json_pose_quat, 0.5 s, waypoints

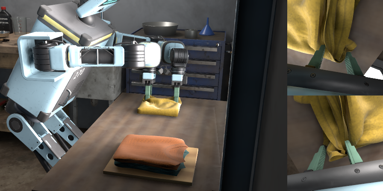R 401 88 19, 3 -22 -97, 8 -97 23, 47. L 534 102 19, 2 -21 -98, -10 97 -21, 48. Base. Camera 773 -1455 575, -23 92 -32, 97 25 1
{"right": {"position": [0.401, 0.088, 0.019], "rotation": [0.113, 0.993, 0.041, 0.008], "gripper": 0.047}, "left": {"position": [0.534, 0.102, 0.019], "rotation": [0.006, -0.050, 0.993, -0.107], "gripper": 0.048}, "base": [0.000, 0.000, 0.000]}

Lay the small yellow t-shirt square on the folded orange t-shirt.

{"right": {"position": [0.402, 0.083, 0.017], "rotation": [0.156, 0.987, 0.043, 0.010], "gripper": 0.034}, "left": {"position": [0.534, 0.096, 0.016], "rotation": [0.007, -0.047, 0.987, -0.152], "gripper": 0.035}}
